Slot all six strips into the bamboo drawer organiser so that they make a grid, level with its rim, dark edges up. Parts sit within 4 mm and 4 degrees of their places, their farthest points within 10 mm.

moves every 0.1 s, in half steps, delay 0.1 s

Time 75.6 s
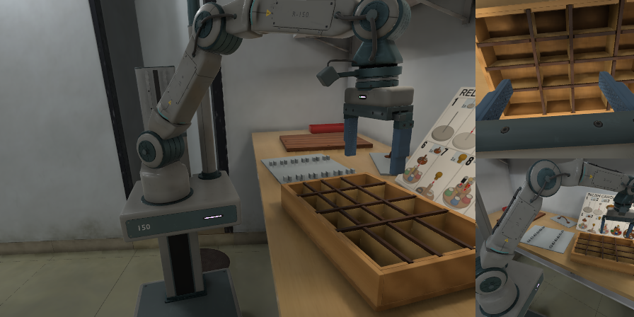C516 R559533362501600499479501598110e493465420

hold
hold
hold
hold
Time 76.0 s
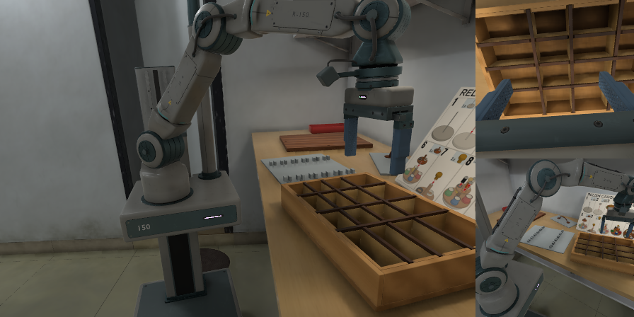C516 R559533362501600499479501598110e493465420

done
